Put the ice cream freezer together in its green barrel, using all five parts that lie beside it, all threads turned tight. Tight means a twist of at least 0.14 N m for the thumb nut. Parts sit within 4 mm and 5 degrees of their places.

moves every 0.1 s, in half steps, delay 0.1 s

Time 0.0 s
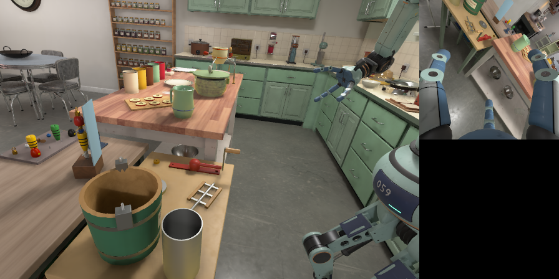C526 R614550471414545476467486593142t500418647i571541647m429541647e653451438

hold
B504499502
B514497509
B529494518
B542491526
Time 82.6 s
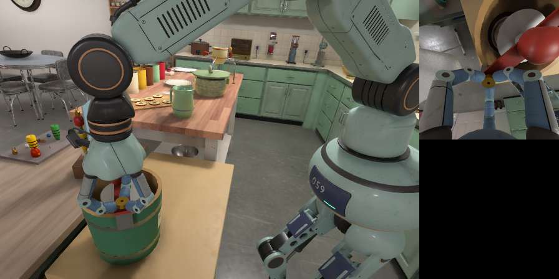C526 R463578329499600500581501559017t500484632i514508631m486509632e535477360

R500498498500500500500
R500498498500498500500t500507496i489496493m510493493
R500498498500488500500t500502499i496498498m504497498
R500498498500470500500t500499500i501500500m499500500
R502498498500434500500t500497500i502501500m498501500
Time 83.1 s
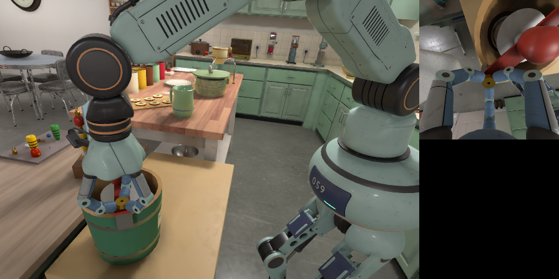C526 R463578329500600500579500561017t500483632i514508632m485509632e535477359

R502500498500400500500t500496499i503502499m497502499
R502500500502386500500i502501499
R500498500502382500500t500499500
R500498500500384498500t500499501i501501501m499500501
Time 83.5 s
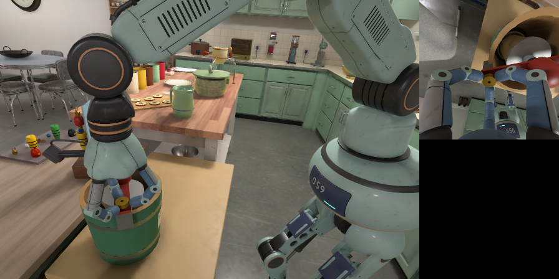C526 R463578329499600500526500597025t500479631i517510631m483511632e535476359

R500500500500384498500
R500502500500382498500
R500500500500380500500i501501500
R500500500500380500500m499500500
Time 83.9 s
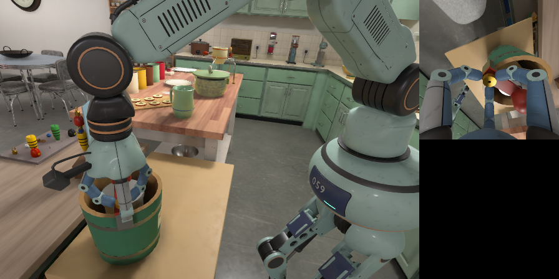C526 R463578329499600500443499582027t500478632i518510632m482511632e535477359

R500500500500382498500
R500500500502380498500
R498500500502382500500
R500500500500382500500
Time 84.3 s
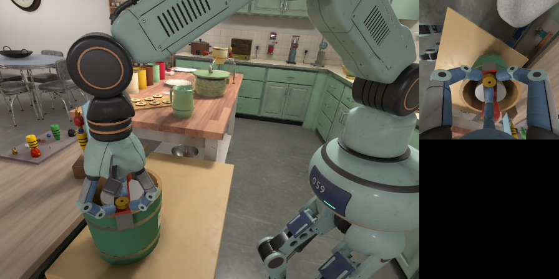C526 R463578329499600500400499508028t500478632i519511632m481511633e535477359

R500500500500380498500
R500500500500382498500
R500500500500382498500
R500500500502384500500
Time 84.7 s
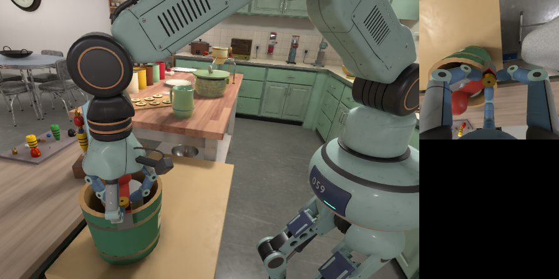C526 R463578329499600500431499428028t500478632i519511632m481511633e535476359

R500500500502384500500
R500500500500382498500
R500500500500382498500
R500500500500380500500
